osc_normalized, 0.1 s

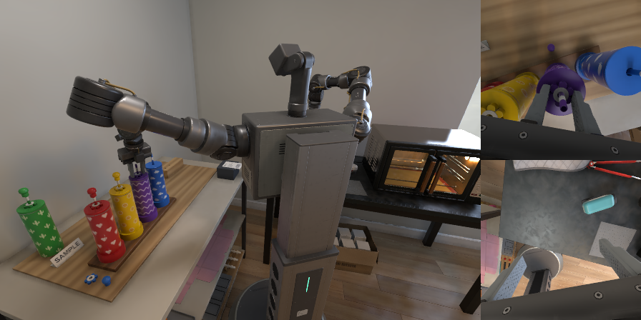R 564 -386 1114, 0 0 -100, 0 -100 0, 110. L 238 594 1096, 18 11 -98, 54 -84 0, 34. Base. Camera -647 370 1532, 88 -21 -43, -24 -97 0

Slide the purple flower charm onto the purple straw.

[0.000, 0.000, 0.000, 0.000, 0.000, 0.000, -1.00, 0.002, -0.002, 0.000, 0.000, 0.000, 0.000, 0.15, 0.000, 0.000, 0.000]
